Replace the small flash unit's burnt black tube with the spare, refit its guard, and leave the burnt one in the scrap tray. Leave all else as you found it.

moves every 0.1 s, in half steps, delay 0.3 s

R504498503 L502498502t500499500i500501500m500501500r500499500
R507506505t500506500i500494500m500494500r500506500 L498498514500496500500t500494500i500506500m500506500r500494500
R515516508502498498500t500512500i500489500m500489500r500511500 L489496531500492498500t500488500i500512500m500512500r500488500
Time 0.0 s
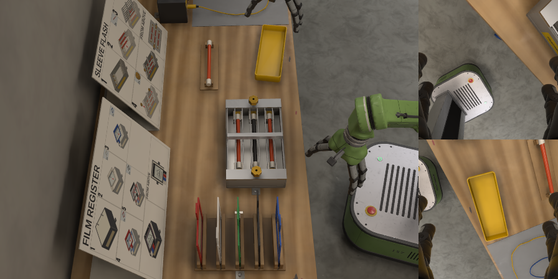C557 R535770530488599493408491537126t518426647i518574647m482574647r482426647e614736542 L570803422483599500432488572126t518574647i518426647m482426647r482574647e643776451

R521522511503496496500t500511500i500489500m500489500r500511500 L479494547503488496500t500489500i500512500m500512500r500488500
R523526511503494496500t500509499i500490499m500490499r500510499 L473492559503484496500t500491500i500511500m500511500r500489500
R522528513503494496500t500506500i500489500m500489500r500511500 L470492566503482494500t500494500i500511500m500511500r500489500
R522528513503496496500t500505500i500489500m500489500r500511500 L470492568503482494500t500495500i500511500m500511500r500489500
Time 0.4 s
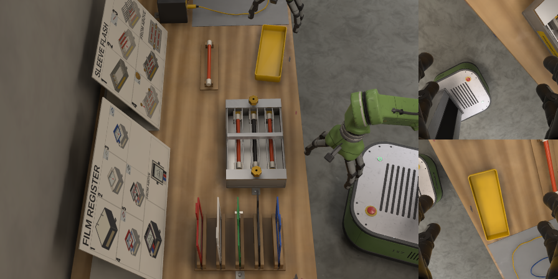C557 R537773532489599494407492536111t518437647i518563647m482563647r482437647e616739543 L567802428485599500428489568110t518563647i518437647m482437647r482563647e641775451

R522526513503496496500t500505500i500488500m500488500r500512500 L470492566503482496500t500495500i500511500m500511500r500489500
R522528513503494496500t500507500i500489500m500489500r500511500 L470492566503482496500t500493500i500511500m500511500r500489500
R522526513503494496500t500508500i500489500m500489500r500511500 L470492566503482496500t500492500i500511500m500511500r500489500
R522526513503496496500t500508500i500488500m500488500r500512500 L470490566503482496500t500491500i500512500m500512500r500488500
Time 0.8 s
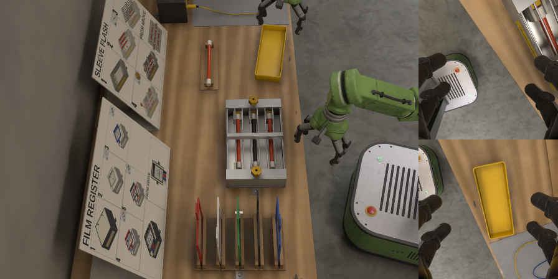C557 R541780534492600495405494532091t518444647i518551647m482551647r482449647e619743544 L560801443489599499418491557090t518556647i518450647m482450647r482550647e635773453

R522528513503496496500t500508500i500488500m500488500r500512500 L470492566503482494500t500491500i500512500m500512500r500488500
R522528513503496496500t500509500i500488500m500488500r500512500 L470492566503482496500t500491500i500512500m500512500r500488500
R522528513503496496500t500509500i500489500m500489500r500511500 L470492566503480496500t500492500i500511500m500511500r500489500
R525528512503494496500t500511500i500495500m500495500r500505500 L470492564503480496500t500490500i500506500m500506500r500494500
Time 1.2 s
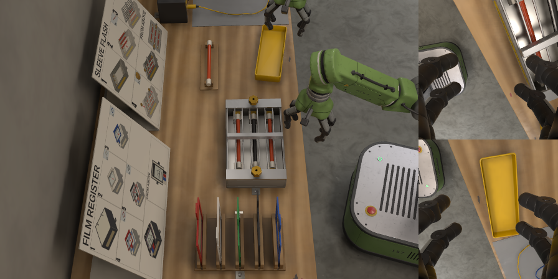C557 R546786537494600497404496528067t518454647i518537647m482537647r482463647e623747545 L552800457494600499411495545066t518545647i518463647m482463647r482537647e627770456

R523526511503494496500t500512500i500496500m500496500r500504500 L470492564503482496500t500488500i500504500m500504500r500496500
R522528513503496496500t500505500 L468492566501482496500t500498499i500503499m500503499r500497499
R521526511503496496500t500512497i500479494m500479494r500521494 L473492557501484496500t500488497i500520494m500520494r500480494
R519522509501496496500t500503500i500499500m500499500r500501500 L481494544502488498500t500496500i500501500m500501500r500499500
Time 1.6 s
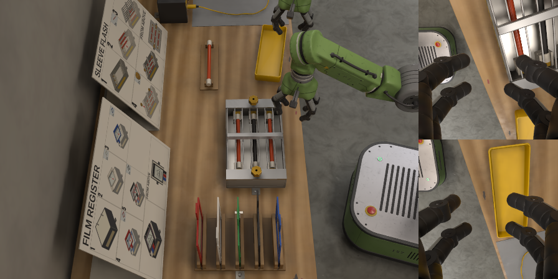C557 R550793540497600499403498524045t518467647i518528647m482528647r482472647e626751546 L545799472498600500405498531044t518533647i518473647m482473647r482527647e617766461

R515514506t500508498i500491497m500491497r500509497 L490496525502494500500t500491499i500508498m500508498r500492498
Rt500499501i500509502m500509502r500491502 L499496510t500501501i500490502m500490502r500510502
hold
R502498500 L502498498t500502501
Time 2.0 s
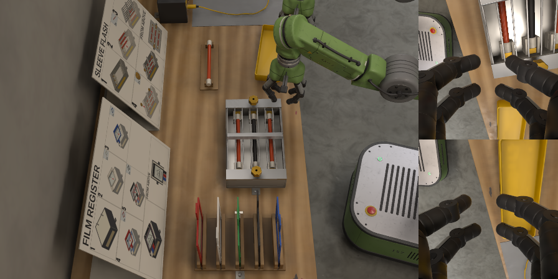C557 R554798542499600499402500522029t518475646i518519645m482519645r482481645e629754546 L540798481500600500402500522028t518525646i518481645m482481645r482519645e610763465

hold
B503503504
B512512516
R500500498502500498500 B523524530
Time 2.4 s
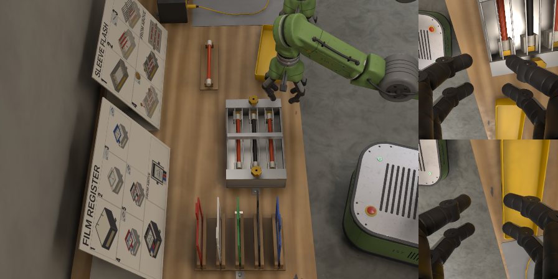C557 R554798542499600499402500522035t518474646i518525646m482525646r482475646e629754546 L540798481500600500402500522035t518526647i518475646m482475646r482525646e610763465

B531533540
B535538546
R492502490 B535539547
L504498499500498500500 B531534542
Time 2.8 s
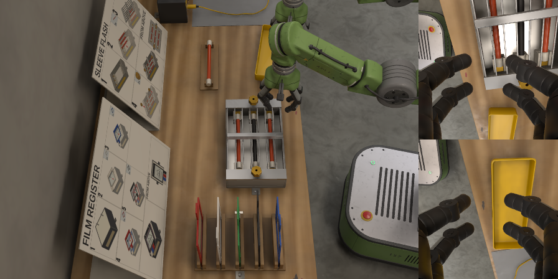C557 R541797526500600500401500514035t518474646i518525646m482525646r482475646e614754535 L532797465499600499401499514036t518526647i518474646m482474646r482526646e602763453

B523525531
B513514518
hold
R510496512497500501500
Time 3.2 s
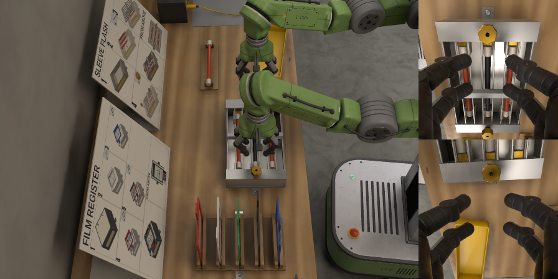C557 R519798494501600501400501501035t518474646i518525646m482525646r482475646e593754516 L517799432501600501400501501036t518526647i518474646m482474646r482526646e592763432

hold
hold
hold
hold
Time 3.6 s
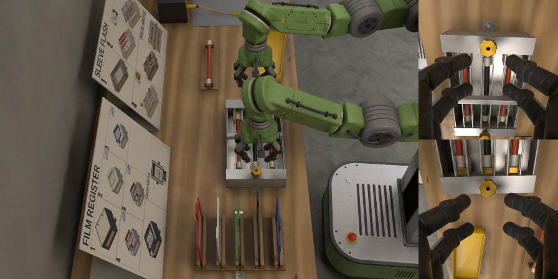C557 R520797495500600500400500501035t518474646i518525646m482525646r482475646e592754514 L520797433500600500400500500036t518526647i518474646m482474646r482526646e591763431

hold
hold
hold
hold
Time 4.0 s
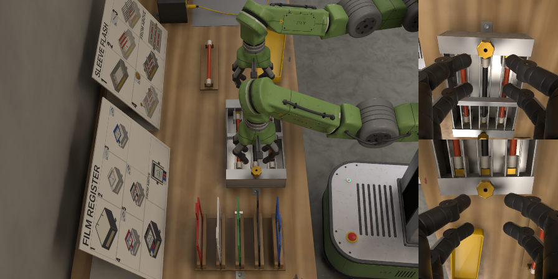C557 R518798493500600500400500501035t518474646i518525646m482525646r482475646e591754514 L518798431500600500400500500036t518526647i518474646m482474646r482526646e590763431

L506506502500528500500t500498499i500502500m500501500r500498500
L511514500500558500500t500494498i500508498m500508498r500492498
L515520499500578500500t500498500i500502500m500502500r500498500
L517520500500590500500t500501501i500499501m500499501r500501501
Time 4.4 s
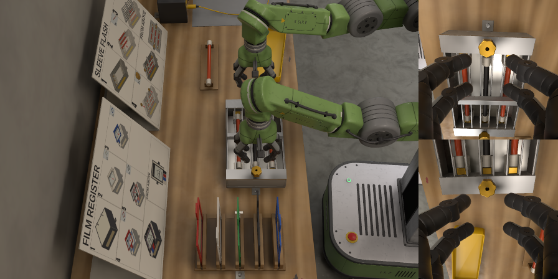C557 R519798494500600500400500501035t518474646i518525646m482525646r482475646e591754514 L519798432500600500400500509035t518526647i518474646m482474646r482526646e591763431

L518520498500596500500t500503501
R504500501500502500500 L516520497500596500500
R507514505500512500500t500504499i500495499m500495499r500505499 L513522494500596500500
R507532509500524500500t500501500i500500501m500500501r500500501 L509522493500594500500i500499500
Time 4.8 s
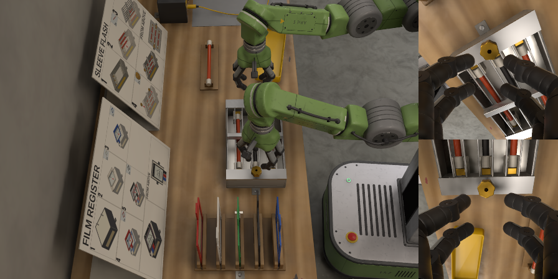C557 R519798494500600500400500501035t518474646i518525646m482525646r482475646e591754514 L522803432500600500427500568032t518524647i518476646m482476646r482524646e596763431

R510552512500536500500t500504500i500494499m500494499r500506499 L507522492500594500500
R512560513499542502500t500499501i500502501m500502501r500498501 L505522491500594500500
R511554511499532502500i500502500m500502500r500498500 L503526493499578502500
R508542507500518500500t500502500i500498500m500498500r500502500 L504532495499556502500t500498500i500503500m500503500r500497500
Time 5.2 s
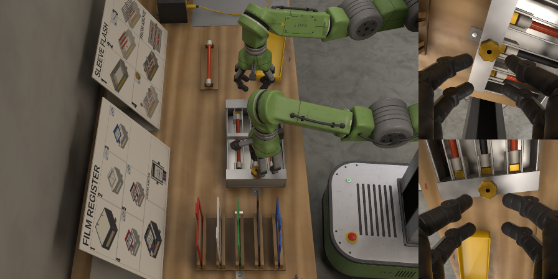C557 R520805495500600500402500518031t518476646i518523646m482523646r482477646e593760515 L524808430500600500491500600034t518525646i518475647m482475647r482524647e599763430

R505534504500508500500t500505500i500495500m500495500r500505500 L503530499500530500500t500492500i500505500m500505500r500495500
R504526501i500495500m500495500r500505500 L502524501500510500500t500495500i500505500m500505500r500495500
R502514501499496502500t500505500i500495500m500495500r500504500 L502514501500498500500t500495500i500501500m500505500r500495500
R501504503499490502500t500501500i500501500m500495500r500505500 L503504503500490500500t500496500m500505500r500495500
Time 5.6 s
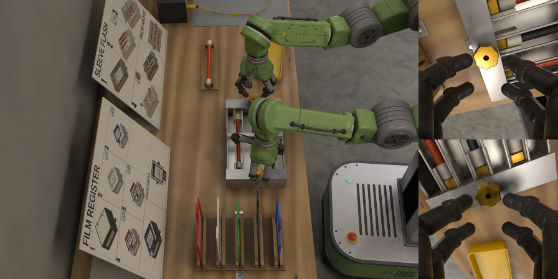C557 R522815497500600500406500534027t518478646i518521646m482521646r482479646e595768516 L524815429500600500535500594029t518522646i518477647m482477647r482522647e600764430

R501500503500480500500t500505498i500493498m500494498r500507498 L504498506499478502500t500499500i500503499m500501499r500498499
R497500503500464500500t500510496i500485494m500488495r500513495 L503498508499464502500t500495498i500511497m500508497r500492497
R491498501500432500500t500514494i500478491m500484492r500516492 L502498511500432500500t500491496i500519493m500514494r500486494
R487498499500400500500t500513495i500479492m500487494r500512494e484472496 L501498515500400500500t500488495i500523492m500517493r500483493
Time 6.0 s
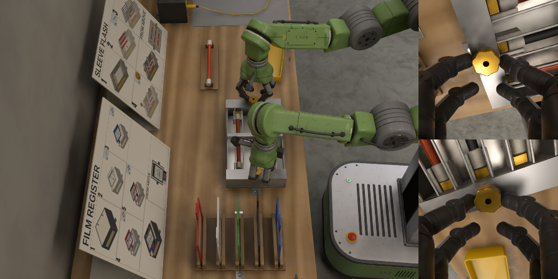C557 R521817497500600500404500526025t518481647i518521647m482516646r482484646e595769516 L524817429500600500527500596025t518517647i518477647m482483647r482517647e600766430

R484496496500386500500t500514495i500478492m500492497r500508497e484468496 L498498516500388500500t500488495r500488495
R488496493499386502500e485470494 L497498518500386500500t500486495i500522492m500508497r500492497
R492496488499386502500 L494496515499386502500
R495496485500384500500 L491498514499386502500
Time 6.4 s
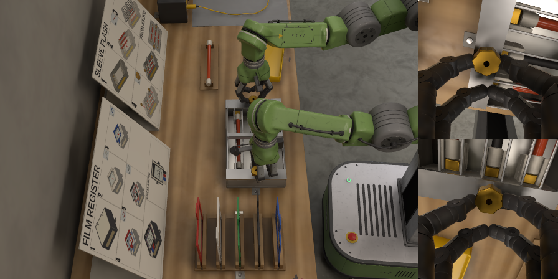C557 R518817497500600500408500461022t519482646i518520646m482506642r482494642e592764516 L523817432500600500462500592022t518517646i518479646m482494642r482506642e599769431

R499496485500384500500 L489498511500384500500
R502498484500386500500 L489496507502384501500
R506498483500384500500 L489496502502386501500
R513496483500384500500 L489498500500386500500
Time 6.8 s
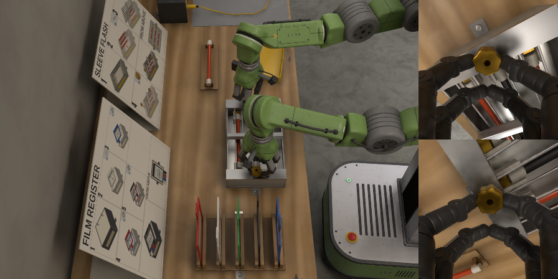C557 R515817494500600500471500404022t518483646i518521647m482506642r482494642e590759514 L520817434500600499405500530022t518517647i518480646m482494642r482506642e596773432

R516498487500386500500e503504493 L491498496500384500500e483506500
R519498490500386500500 L492496493500384500500
R522498493500384500500e508506497 L495496492500386500500e485502499
R525498497500384500500 L498498489500384500500i500519493
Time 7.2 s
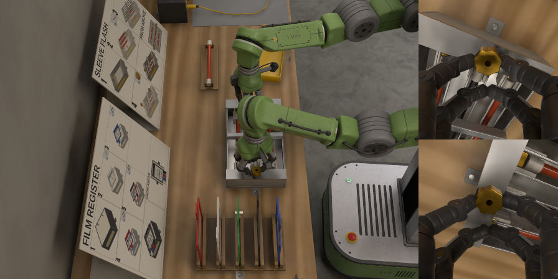C557 R515817489500600500555500416022t518482646i518520647m482506642r482494642e591757512 L516817434500600500416500446021t518518647i518481646m482494642r482506642e592775431

R525498503502384501500e511502500 L502498488500384500500e491504496
R523498507502386501500e510500502 L505498487500386500500e496502494
R524498511502386501500e509500504 L509498488500386500500e498500493
R522498515501386498500e509502505 L512498490500384500500e500502494
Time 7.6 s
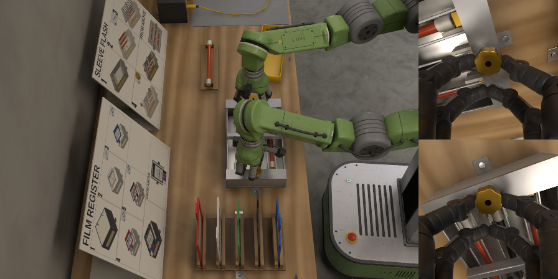C557 R519817487499600500599501489022t518481647i518519647m482506642r482494642e594758512 L515817430500600500488500401022t518518647i518481646m482494642r482506642e589776430

R518498520501386498500 L516498491502384501500e503504493
R514498520500386500500e508502507 L517498494502384501500e507502494
R510498523502386501500 L520498497500386500500
R508498524502386501500e503502508 L521498501500386500500
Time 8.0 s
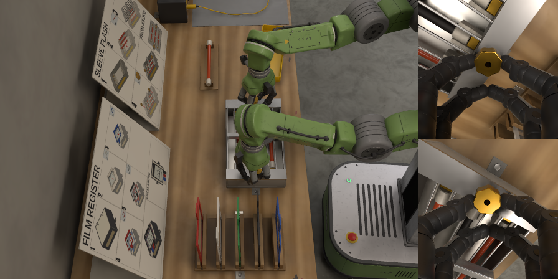C557 R523817488500600500572500569022t518481647i518518646m482506642r482494642e597757513 L516817427500600500568500427022t518518647i518480647m482494642r482506642e590777429

R502498524500384500500 L519498505502384501500
R500498523500388500500t500512496i500485495m500495498r500505498 L519498507502390501500t501488496i500516495m500506498r500494498
R497498518500412500500t500504498i500495498m500498499r500502499e496500505 L516498508501412498500t500496498i500506498m500502499r500498499
R498498512500442500500t500499500i500501500m500501500r500499500 L512498509501442498500t500501500i500499500m500499500r500501500
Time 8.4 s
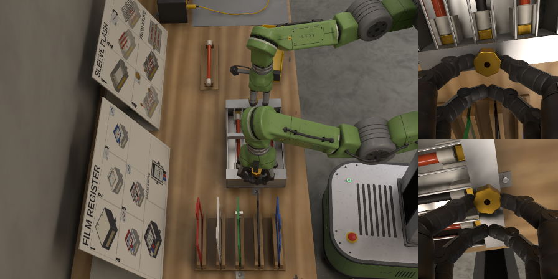C557 R525817492500600500493500600022t518481647i518518646m482506642r482494642e599758515 L520816425499600500600501506022t518517647i518480647m482494642r482506642e592781429

R500498504500494500500t500499500m500501500r500499500 L502498505500494500500t500502500i500499500m500499500r500501500
R506498496500544500500t500499500i500502500m500502500r500498500 L496498500500544500500t500502500i500499500m500498500r500502500
R506498489502584501500t500499500i500503500m500502500r500498500 L490498498500584500500t500503500i500499500m500498500r500502500
R504498484502608501500t500496499i500506500m500508501r500492501 L485498499500608500500t500505500i500495499m500492501r500508501
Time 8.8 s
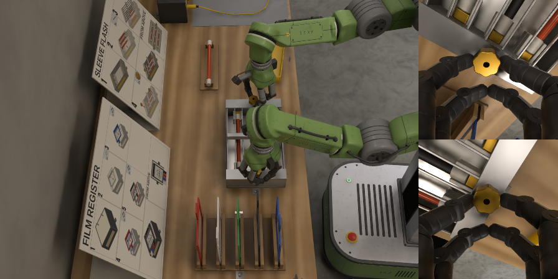C557 R524817494500600500454501589026t518478647i518519647m482508643r482493643e598758516 L521816426500600500589500545025t518519647i518477647m482492643r482507643e594782429

R500498483500616500500t500496499i500504500m500512503r500488503 L485498501500616500500m500488502r500513502
R496500483499618502500t500497499m500512503r500487503 L485498505500616500500i500498500m500488503r500513503
R492500486499618502500t500501500m500509503r500490503 L488498510500618500500t501501500i500501500m500491503r500510503
R492498488500618500500m500506501 L490498515500618500500i500502500
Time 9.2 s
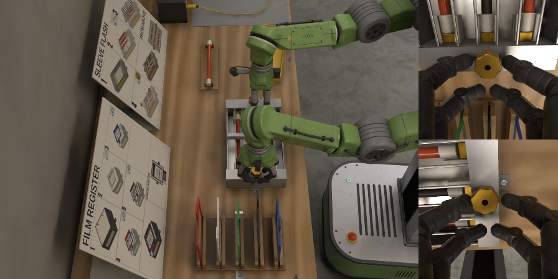C557 R524816491500600500526500597034t518474647i518524647m482514644r482486644e598762514 L518816426500600500596500472034t518523647i518474647m482486644r482514644e591778429

R488496491498618499500m500503501r500497501 L494498517500616500500m500497501r500503501
R487498495497618501500t500501500e481506495 L497498518500616500500
R485500501500616500500m500501500r500499500 L501498520500618500500i500501500
R486498503500618500500 L504498519499618502500m500499500
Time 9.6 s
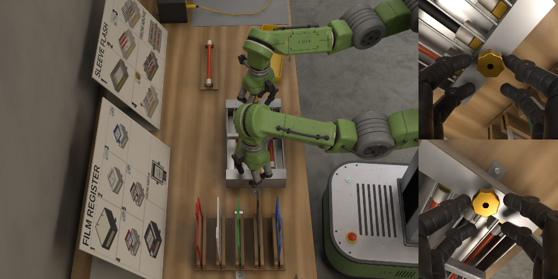C557 R522816488500600500592500539034t518475647i518524647m482523646r482477647e594765512 L515816429500600500538500408034t519524647i518474647m482477647r482523647e590773430

R486498508500618500500 L509498516500616500500
R488498510500618500500 L511498515500616500500
R489498513500618500500 L514498514500618500500
R492498516499616502500 L517498511500618500500
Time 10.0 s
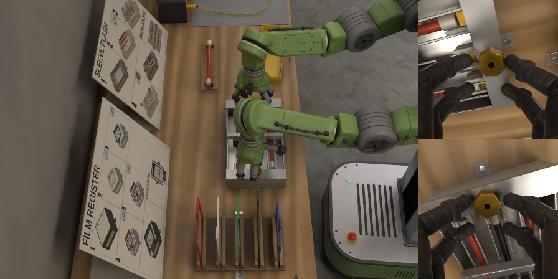C557 R518816488500600500588500453033t518475646i518524647m482524646r482476647e591767512 L516816432500600500452500412033t519525647i518475647m482476647r482524647e591769431

R497498518499616502500 L519498507500618500500
R501498520500618500500 L522498504500618500500
R504500519500618500500 L522498500500616500500
R506500517500618500500 L519498496500616500500
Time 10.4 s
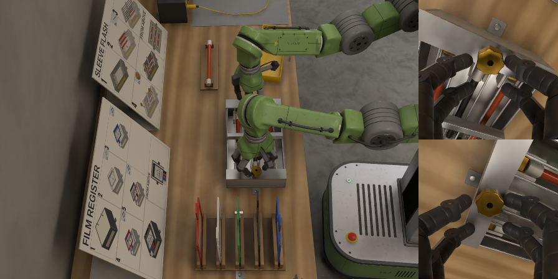C557 R516816492500600500518500402033t518475646i518524647m482524646r482476647e589771513 L519817435500600500401500484033t519525647i518475647m482476647r482524647e595766432

R511498517500616500500e498508506 L516498491500616500500e510500497
R514498514500616500500e508512507 L515498489500618500500e506506496
R517498511500618500500e503508503 L512500485498618499500e504506495
R521500508500618500500e505502504 L508498484498618499500e500506496
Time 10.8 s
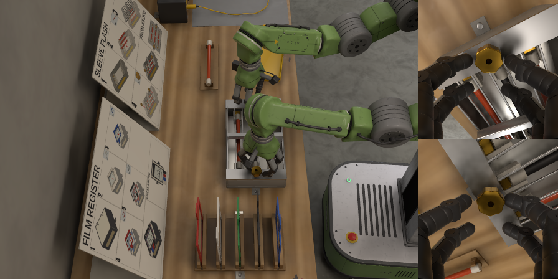C557 R517816495500600500434500425034t518475646i518525647m482524646r482476647e589774514 L522816434499600500425500567033t519525647i518475647m482476647r482524647e599764431

R520498503499616502500 L504498484500618500500
R520500499500608500500e510512502 L502500484500608500500e496496494
R513500499498568499500 L502498490500568500500e494502498
R506498500500524500500 L501498498
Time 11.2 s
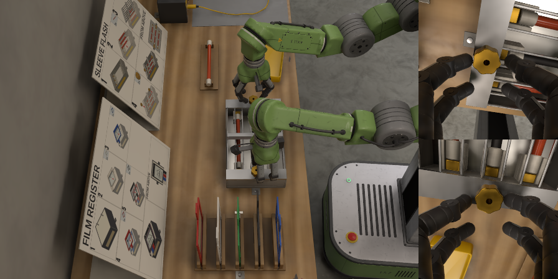C557 R520816497499600500400499505034t518475646i518525647m482524646r482476647e592777515 L524816430499600500506500600033t519525647i518475647m482476647r482524647e601765430

hold
hold
R501500503
hold
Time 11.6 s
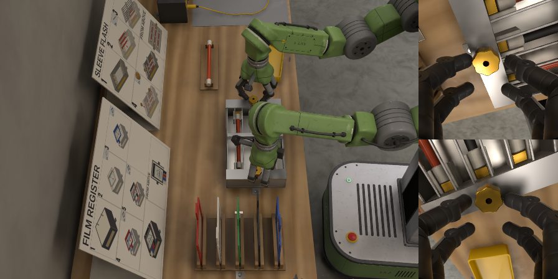C557 R522816496500600500406500535034t518475646i518525647m482524646r482476647e593778515 L524816429500600500535500594033t519525647i518475647m482476647r482524647e600765430

R502498501 L504498501
L504496501
L504496501
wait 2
R502500501t500503500i500497500m500498500r500503500 L501500498t500496500i500503500m500503500r500497500
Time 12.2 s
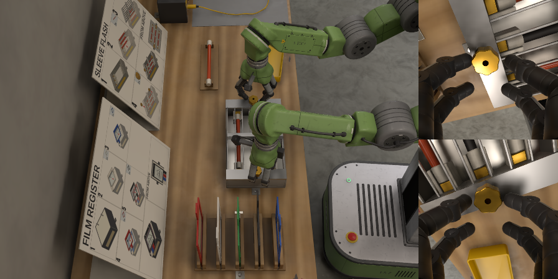C557 R521816496500600500406500534034t518475646i518525647m482524646r482476647e593778515 L524816429499600500535500594033t519525647i518475647m482476647r482524647e601765430

R501500498500498500500t500505500i500495500m500492500r500505500 L500502496498498499500t500494500i500505500m500505500r500495500
R501498498500494500500i500495500m500496500r500505500 L501502498498496499500t500494500i500505500m500505500r500495500
R502498501498490499500t500505500i500495500m500496500r500505500 L501500503500490500500t500494500i500505500m500505500r500495500
R499498502498480499500t500505500i500494500m500496500r500505500 L502498505500480500500t500499500i500501500m500505500r500495500
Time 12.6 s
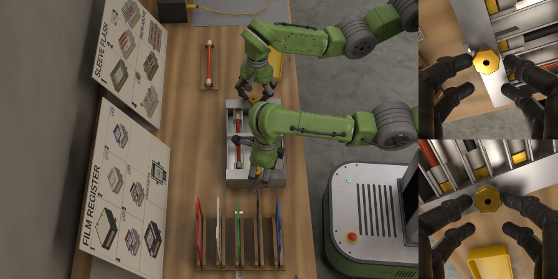C557 R521817496500600500406500534029t518478646i518523647m482522646r482478647e593778515 L524817428500600500535500594028t519521647i518477647m482478647r482522647e600765430

R497498503500464500500t500503499i500494498m500496499r500504499 L504498506500464500500t500496498i500505498m500504499r500496499
R491500501499432502500t500507497i500487495m500489496r500510496 L502500511500432500500t500491496i500513495m500510496r500490496
R487500499499400502500t500512495i500480491m500484493r500516493 L501500515500402500500t500485494i500520492m500516493r500484493
R486498497500388500500t500513494i500479491m500485493r500515493 L498498516499388502500t500485494i500521492m500515493r500485493
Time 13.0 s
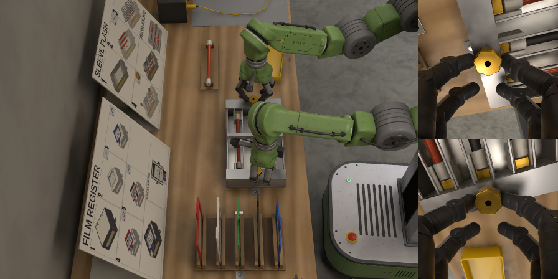C557 R521817496500600500402500518024t518481647i518520648m482517646r482484646e592777515 L524817429500600500519500598025t519520647i518479647m482483646r482516647e600766430

R488498493502386501500t500514495i500478491m500489496r500511496 L496498516499384502500t500484494i500521492
R491496490499386502500m500493497r500507497 L492496514500384500500m500507497r500493497
R492496486499386502500 L489498511500386500500
R496496483500386500500m500493497 L488498508499386502500
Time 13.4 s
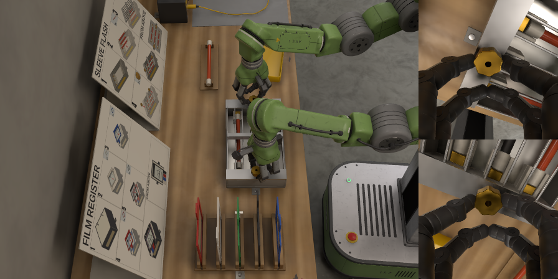C557 R517817496500600500419500441022t519482646i518519646m482506642r482494642e590773515 L523817432500600500442500582022t518518647i518481646m482494642r482506642e599770431

R500496483500384500500 L488496504499386502500
R505498482499384502500e498478493 L487496499500386500500
R508498484499386502500e502478494 L486498497500386500500
R514496486500386500500e506478496 L488498493499384502500
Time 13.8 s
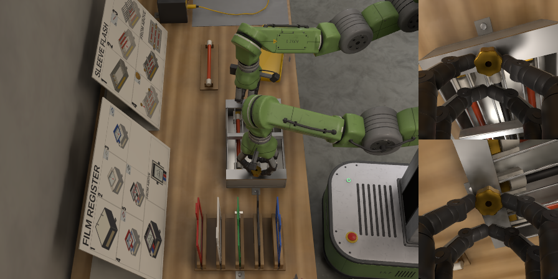C557 R515817492500600500493500400022t518482646i518519647m482506642r482494642e588769513 L519817434500600500400500508022t518519647i518481646m482494642r482506642e594774432

R515496489500386500500 L491496490499384502500e480508497
R518498492500386500500e501488498 L494496487500386500500e485498494
R521498495500384500500e509490499 L497496486500386500500e487500495
R522496498499386502500e513486501 L501496485500386500500
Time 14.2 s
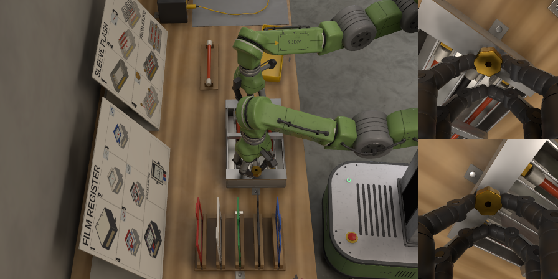C557 R516817488500600500572500431022t518482646i518519647m482506642r482494642e590764512 L516817433500600500430500429022t518519647i518481646m482494642r482506642e590777431

R523498502499386502500 L504498484500384500500
R521498506500386500500 L508498484500384500500
R520498510502386501500 L512496485500386500500
R518498513500386500500 L515496489500386500500
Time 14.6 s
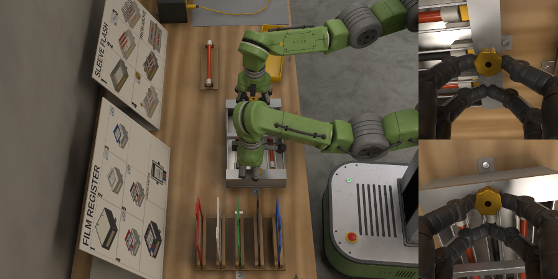C557 R520817487500600499599501511022t518481647i518519646m482506642r482494642e594762512 L514817429500600500510500401022t518518647i518481646m482494642r482506642e588779430

R515496516500386500500 L516498491500386500500
R512496519500386500500 L519498494500386500500
R507498520500386500500e503492508 L520496497500386500500
R503498520500386500500 L521498501500386500500
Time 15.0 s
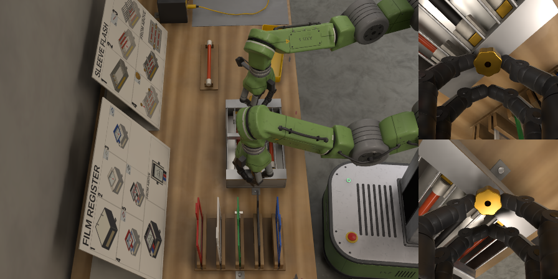C557 R524817489500600499555501583022t519481647i518519646m482506642r482494642e597759514 L517817426500600500583500444022t518518647i518480646m482494642r482506642e589782429

R501498520502390501500t500511496i500484495m500494498r500506498 L519496505500390500500t500489496i499516494m500505498r500495498
R499498515502410501500t500504498i500494498m500498499r500502499e497504503 L515496506500412500500t500496499i500506499m500502500r500498500
R498498510500442500500t500499500i500501500m500501500r500499500e495516502 L511498506500442500500t500501500i500499500m500499500r500501500
R501498503500494500500t500499500r500499500e496514500 L503498503500494500500t500501500i500499500m500499500r500501500
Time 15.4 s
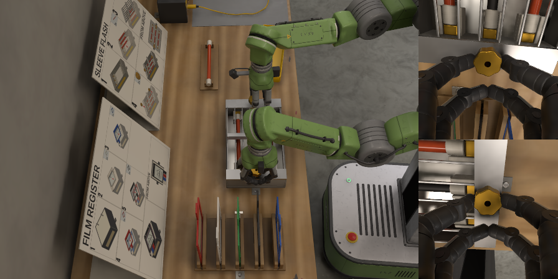C557 R524817493500600500473500596022t519481647i518519647m482506642r482494642e598757515 L521817425500600500597500526022t518518647i518480647m482494642r482506642e593782428

R504498495500544500500t500498500i500501500m500502500r500498500 L496498499501544498500t500502500i500498500m500498500r500502500
R506498489500584500500t500498500i500502500m500502500r500498500 L491498496501582498500t500502500i500498500m500498500r500502500
R504498484500606500500t500495500i500505500m500508501r500492501 L485498499500606500500t500505500i500495500m500492501r500508501
R500498483500616500500t500495500m500512503r500488503 L484498503499616502500m500488502r500512502
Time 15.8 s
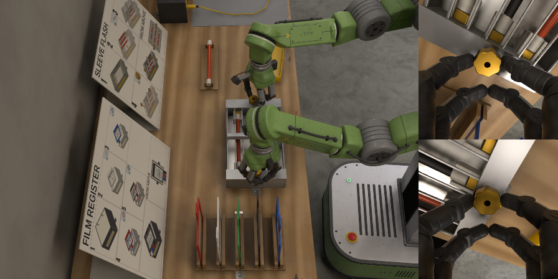C557 R524816493500600500465500594026t519479647i518520647m482508642r482492643e598760515 L521816426500600500594500534026t518520647i518478647m482492643r482508643e593781429

R497498484500618500500t500497500i500503500m500512503r500488503 L485498507500618500500i500498499m500488503r500512503
R495500485500618500500t500501500m500509503r500491503e488510491 L488498510500618500500i500501500m500491503r500509503
R492500488499618502500m500506502r500494502 L491498514500618500500i500502500m500494502r500506502
R488498491499618502500r500496501 L494498517500616500500
